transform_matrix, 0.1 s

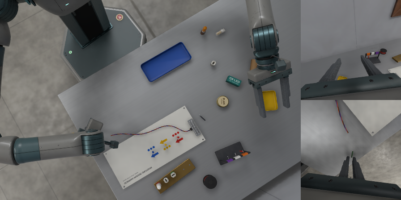R 492 -312 826, -30 -17 -94, 49 -87 0, 13. L 852 292 1004, 83 -22 -52, -26 -97 0, 80. Base. Camera 653 -109 1892, -10 8 -99, 61 80 0
right matrix: 0.818 0.493 -0.296 0.492 0.464 -0.870 -0.166 -0.312 -0.340 -0.002 -0.941 0.826; gripper: 0.013
left matrix: 0.498 -0.258 0.828 0.852 -0.137 -0.966 -0.219 0.292 0.856 -0.004 -0.516 1.004; gripper: 0.080
base: 0.000 0.000 0.000

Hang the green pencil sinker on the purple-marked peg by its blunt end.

right matrix: 0.818 0.494 -0.295 0.494 0.465 -0.870 -0.167 -0.312 -0.339 -0.001 -0.941 0.820
left matrix: 0.499 -0.257 0.828 0.853 -0.137 -0.966 -0.218 0.292 0.856 -0.005 -0.517 1.003
base: 0.000 0.000 -0.001
